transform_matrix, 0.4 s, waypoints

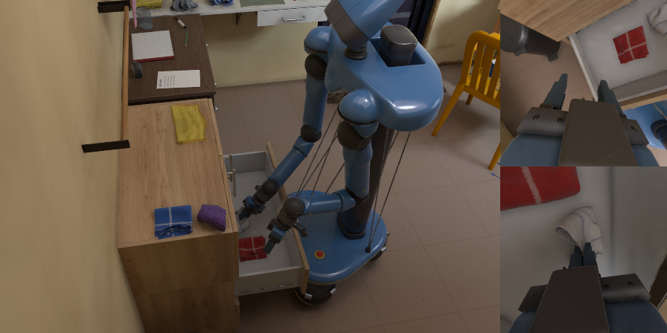R 419 -64 370, 56 0 -83, 83 0 56, 7. L 366 286 613, 35 0 -94, -54 -82 -20, 60. Base. Camera 643 1333 2124, -13 -70 -71, -98 17 1
right matrix: 0.002 0.826 0.564 0.419 1.000 0.000 -0.003 -0.064 -0.003 0.564 -0.826 0.370; gripper: 0.007
left matrix: 0.770 -0.537 0.346 0.366 -0.573 -0.820 0.003 0.286 0.282 -0.201 -0.938 0.613; gripper: 0.060
base: 0.000 0.000 0.000

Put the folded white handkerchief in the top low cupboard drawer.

right matrix: 0.001 0.868 0.496 0.397 1.000 0.001 -0.004 -0.064 -0.004 0.496 -0.868 0.354
left matrix: 0.770 -0.537 0.346 0.366 -0.573 -0.820 0.003 0.286 0.282 -0.200 -0.938 0.613
